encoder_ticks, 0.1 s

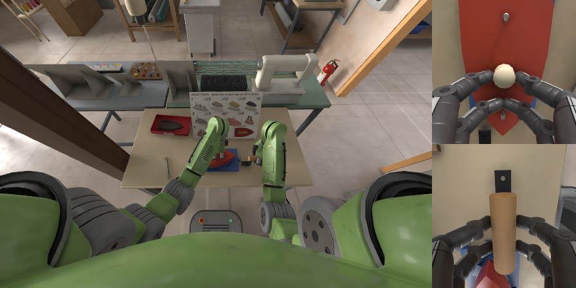R joints 5 -21 47 85 124 143 -62, 421 -228 110, -1 0 -100, -100 -1 1, 23, tips 18 -20 146, 18 20 146, -18 19 146, -18 -20 146. L joints -29 2 30 74 130 135 -20, 456 -12 89, -1 -1 -100, 100 3 -1, 23, tips 18 20 147, 18 -20 147, -18 -7 143, -18 6 143. Torso joints 847. Base. Head 0 60. Camera 100 0 826, 50 0 -87, 0 -100 0
2105,1803,2580,3015,3454,3677,1343,23,18,-20,146,18,20,146,-18,19,146,-18,-20,146,1720,2073,2386,2892,3532,3580,1826,23,18,20,147,18,-20,147,-18,-7,143,-18,6,143,847,0,0,2048,2048,2732

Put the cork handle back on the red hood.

2065,1787,2645,2999,3396,3749,1326,8,18,-5,140,18,-2,137,-18,-4,136,-18,2,137,1721,2069,2391,2894,3528,3585,1821,23,18,19,146,18,-20,146,-18,-7,141,-18,6,141,847,0,0,2048,2049,2731
